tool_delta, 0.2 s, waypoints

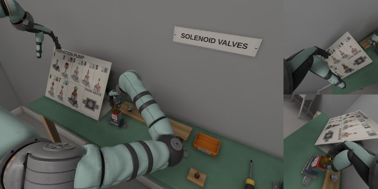R -116 510 616, 1 100 0, -72 1 69, 16, tips 11 25 104, 20 53 105, 6 55 105. L -354 248 632, 0 100 0, -34 0 -94, 81, tips 13 10 103, 18 -89 104, 3 -90 105. Base. Camera 617, 1 58 81, 100 -1 0

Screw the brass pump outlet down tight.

R500501500500500554485t504521492i498489497m499489496 L500500500 B500500500
